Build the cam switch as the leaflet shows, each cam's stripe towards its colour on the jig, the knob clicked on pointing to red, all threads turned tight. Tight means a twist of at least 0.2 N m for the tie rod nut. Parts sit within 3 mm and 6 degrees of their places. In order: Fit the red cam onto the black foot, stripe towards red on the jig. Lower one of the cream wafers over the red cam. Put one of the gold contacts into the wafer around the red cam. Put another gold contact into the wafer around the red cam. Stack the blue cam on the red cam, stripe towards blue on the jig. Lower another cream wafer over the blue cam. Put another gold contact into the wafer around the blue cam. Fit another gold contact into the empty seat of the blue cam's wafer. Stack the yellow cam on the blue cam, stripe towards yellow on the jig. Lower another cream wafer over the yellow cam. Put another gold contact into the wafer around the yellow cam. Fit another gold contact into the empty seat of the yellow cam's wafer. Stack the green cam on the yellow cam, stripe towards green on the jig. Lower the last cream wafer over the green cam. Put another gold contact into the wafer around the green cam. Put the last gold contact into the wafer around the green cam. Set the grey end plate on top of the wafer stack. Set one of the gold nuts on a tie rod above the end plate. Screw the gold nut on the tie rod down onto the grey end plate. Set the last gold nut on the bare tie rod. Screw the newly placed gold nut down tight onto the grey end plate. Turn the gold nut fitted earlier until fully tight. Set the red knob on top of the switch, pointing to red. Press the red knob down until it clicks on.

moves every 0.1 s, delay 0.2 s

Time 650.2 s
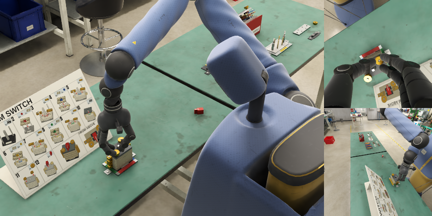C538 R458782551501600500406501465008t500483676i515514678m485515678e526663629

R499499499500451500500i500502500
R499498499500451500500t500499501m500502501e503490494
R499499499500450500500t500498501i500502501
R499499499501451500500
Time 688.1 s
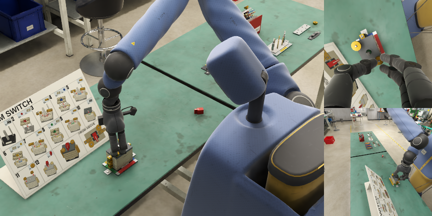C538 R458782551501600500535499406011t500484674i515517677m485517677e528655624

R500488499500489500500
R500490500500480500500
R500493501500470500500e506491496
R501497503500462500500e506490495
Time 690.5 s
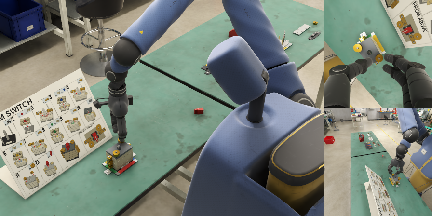C538 R461778567500600500473500596026t500475676i515524678m485523678e543633614

R500509499e494506503
R500509499
R500507498
R500504498
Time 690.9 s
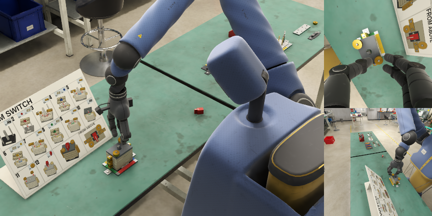C538 R461782567500600500459500591026t500475676i515524678m485523678e541635614

hold
hold
hold
Rt500505500i500496500m500496500
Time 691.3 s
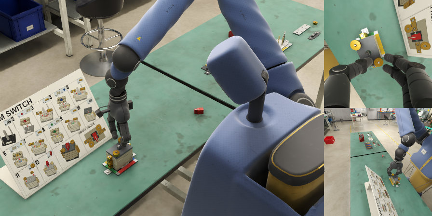C538 R461784567500600500459500591026t500475676i515524678m485523678e540636615

hold
Rt500505500i500496500
Rt500505500i500496500m500496500
Rt500499500i500496500m500496500
Rt500499500i500496501m500500501
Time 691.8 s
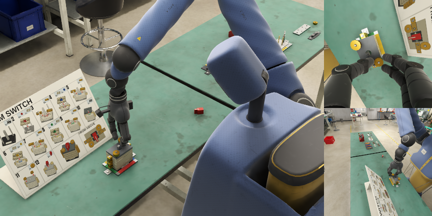C538 R461784567500600500459500591018t500479677i515520678m485520678e540636615

Ri500496500m500501500
Ri500499500
Rt500513495i500491496m500490496
Rt500522490i500485493m500483493
Rt500517493i500488495m500487496
Rt500519492i500489495m500485494
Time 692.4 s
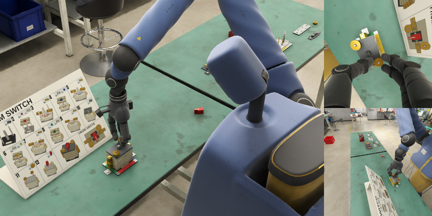C538 R461784567500600500459500591015t500480676i515516678m485518678e540636615

Rt500522490i500487495m500481493
Rt500525488i500485493m500479491
Rt500528485i500482492m500476489
R500499500t500514494i500492497m500488495
R501499500t500496502i500503501m500501500
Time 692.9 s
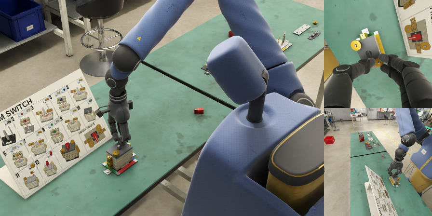C538 R461784567500600500459500591008t500483675i515510675m485517677e540636615

R501498499t500491503i500506501m500504501
R501495499t500489503i500508501m500506501
R501493498t500490502i500507501m500506501
R500491498i500508501
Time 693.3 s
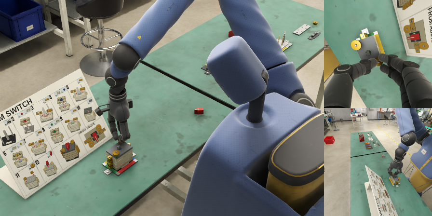C538 R461783567500600500459500591007t500485674i515511676m485517677e541636615

R500492499t500497501i500507502m500503501
R501496499500499500500t500498501i500506502m500502501
R501501499t500498501i500504501
R500506499m500501500
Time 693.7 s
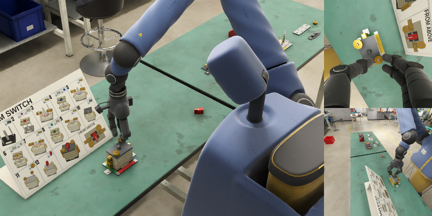C538 R461780567500600500459500591022t500477676i515520677m485522678e542634614

R500508498m500501500
R500507498
R500504499
R500501499
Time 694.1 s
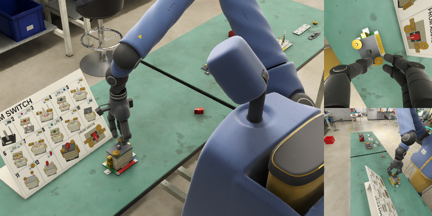C538 R461783567500600500458500591025t500476676i515523678m485523678e541635615

hold
hold
Rt500505500i500496500m500495500
hold
Rt500505500i500496500m500495500
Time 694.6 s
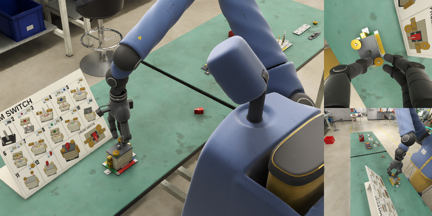C538 R461784567500600500458500591025t500476676i515523678m485523678e540636616

Rt500505500i500496500m500495500
Rt500499500i500496500m500495500
Rt500499500i500496501m500499500
Rt500502499i500501500m500498499
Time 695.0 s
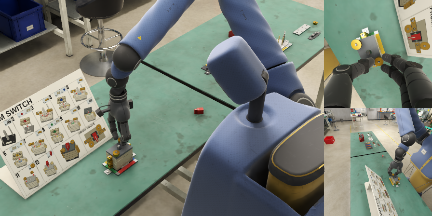C538 R461784567500600500458500591015t500480677i515518678m485518679e540636616

R500500498t500517494i500491496m500489495
Rt500527488i500483492m500481492
Rt500526487i500482492m500480491
Rt500523489i500486495m500480492
Rt500515493i500488495m500483493
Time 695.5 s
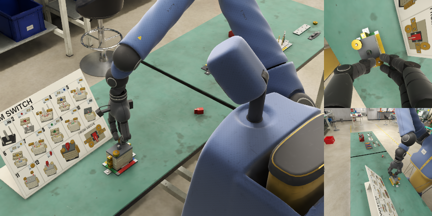C538 R461783567500600500458500591002t500489674i515512676m485514677e540636615

Rt500516492i500487494
Rm500482492
Rt500517491i500486494
R500502499501507499500t500518490i500486493m500481491
R500502499501521499500e496505502
R500502498500533500500t500519490i500485493m500480491
R500502499500540500500
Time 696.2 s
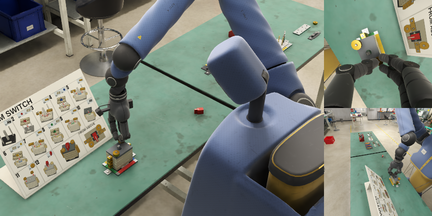C538 R461783567500600500462500592000t500490673i515511676m485514677e540636615

R499502499500542500500t500520488i500483492m500479490e496511509
R499502498500543499500
R499502498500543499500t500522487i500483491m500478489
R499502499500543500500e497512510
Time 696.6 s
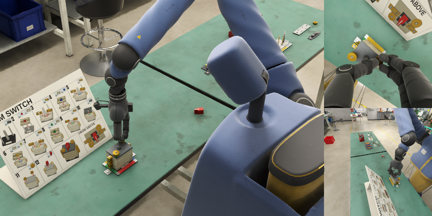C538 R461783567500600500515500599000t500490673i515511676m485513677e540639618

R499502499501543500500t500523487i500481491m500477489
R499502499500544500500
R499502499500544500500t500524486i500480490m500476488e499514511
R499502499500543500500
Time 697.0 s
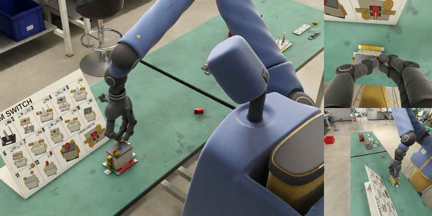C538 R461783567500600500571500570000t500491673i515511676m485514677e539643622

R500502499500543499500t500525484i500479489m500475487
R500502499500544500500e499513511
R500502499500542500500
R500502499500538500500e499511508
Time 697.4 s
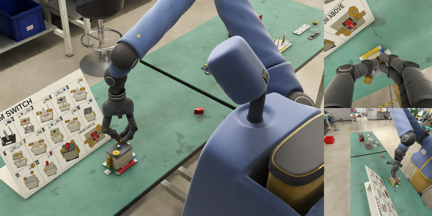C538 R460783568500600500599500514000t500491673i515511676m485514677e539648626

R500502499500528500500
R500502499500514500500
hold
hold
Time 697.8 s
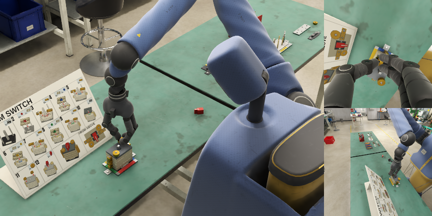C538 R460783568500600500592500461000t500491673i515511676m485514677e539651629

R500502499500513500500
R500502499500526499500e498507505
R500502499500534499500
R500502499500537500500
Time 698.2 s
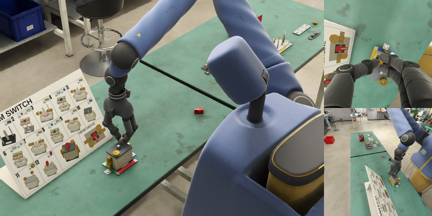C538 R460783568500600500588500452000t500491673i515511676m485514677e540652630

R501502499500539500500e500511508
R501502499500539500500
R501502499500539500500
R501502499500539500500e499511507
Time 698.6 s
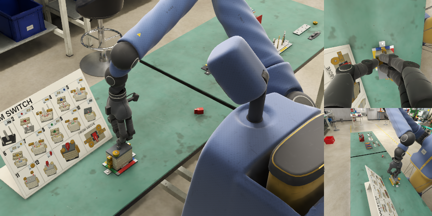C538 R461783568500600499552500414000t500491673i515511676m485514677e539655632

R501502500500539499500
R501502499500539499500
R501502499500540500500e499510506
R501502499500539500500
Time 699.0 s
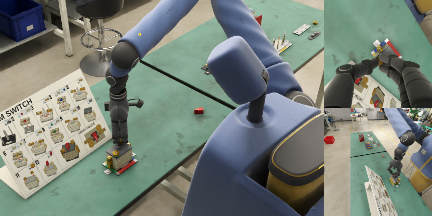C538 R461783568500600499497499400000t500491673i515511676m485514677e539658634

R501502499500539500500
R501502499500539499500e498510505
R501502499500537499500
R500502499501532500500
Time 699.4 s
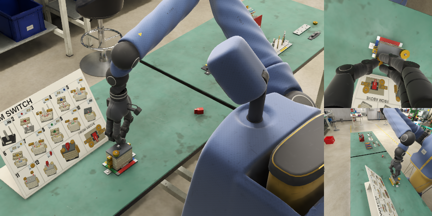C538 R461783568499600499444499417000t500491673i515511676m485514677e539662637

R500502500501520500500
Rt500524486i500486493
hold
hold
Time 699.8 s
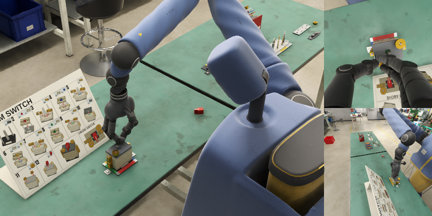C538 R461783568499600500414500448000t500492672i515504673m485516678e538664638

R500501499t500520489i500490495m500475489
R500499499t500506497i500501500m500488495
R500496499t500489503i500514503m500502499
R500493499t500483505i500519505m500508501
R501491499t500483505i500521505m500509501
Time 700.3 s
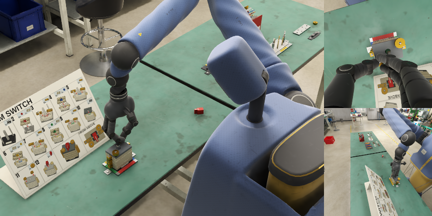C538 R461783568500600500414500449000t500492672i515505673m485516678e538664638

R500492499500497500500i500515503e505495500
R500495499500481500500i500504500m500502500e503493498
R499497500500463499500t500499500i500499500e502492496
R499499499500454499500
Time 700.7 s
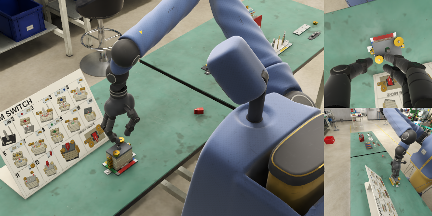C538 R461780568500600500417500445027t500475677i515526678m485524678e539662637

R499500499500452500500e501493496
R499499499500452501500i500499500
R499498499500452501500e502491495
R499499499500451500500
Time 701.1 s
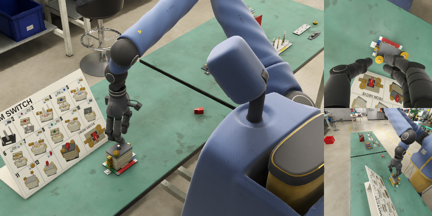C538 R461780569500600500470500405026t500475677i515524678m485524678e540658635

R499499498501451500500e500491493
R499500498500451500500
R499499498500452500500e501491493
R499499498500454501500
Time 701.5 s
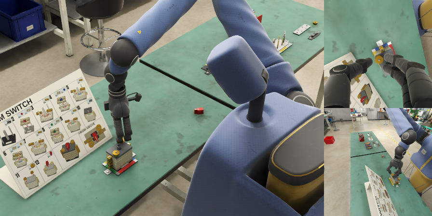C538 R461780568500600500541500409026t500475677i515524678m485524678e540654632

R500502498500469501500
R500507499500488500500
R500508499
R499506498
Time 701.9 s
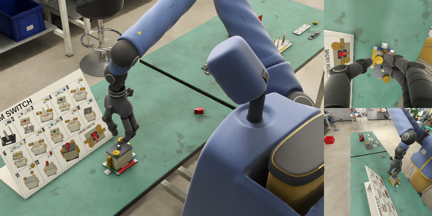C538 R461781568500600500583500444026t500475677i515524678m485524678e540651629

R500503498
hold
hold
Rt500503500i500497500m500497500
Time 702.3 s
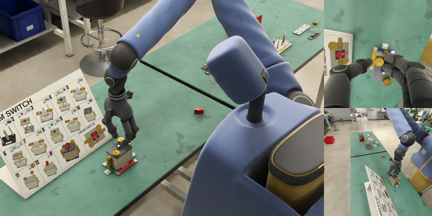C538 R460784568500600500583500444026t500475677i515524678m485524678e539653630

Rt500505500i500495500m500495500
Rt500505500i500495500m500495500
Rt500505500i500495500m500495500
Rt500505500i500495500m500495500
Rt500501500i500495500m500499500
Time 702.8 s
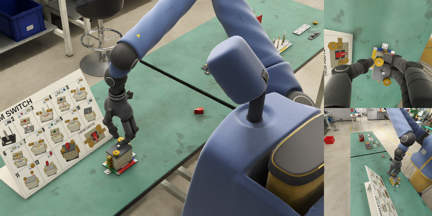C538 R460784568500600500583500444018t500479677i515520678m485520678e539653630

Ri500495500
Rt500500499i500494499m500500499
Ri500494499
Ri500494500
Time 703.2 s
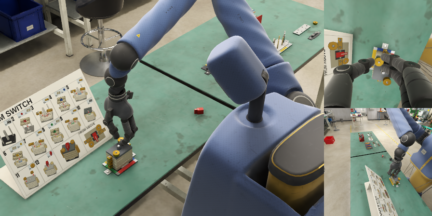C538 R460784568500600500583500444014t500480677i515515679m485519679e539653630

Ri500494500
Rt500504499i500496498m500498499
Rt500517493i500486493m500487495
Rt500513495i500490495m500491497
Rt500508497i500494497m500495498
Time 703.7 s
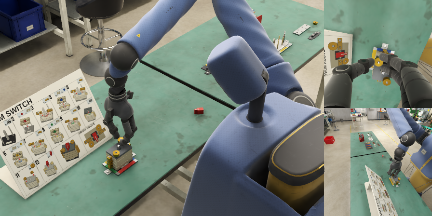C538 R461784568500600500583500444011t500481677i515512679m485518677e539653630

Rt500500501i500499499m500499500
Rt500496502i500499500
hold
R499502498
R500499499
hold
Rt500498501m500499500
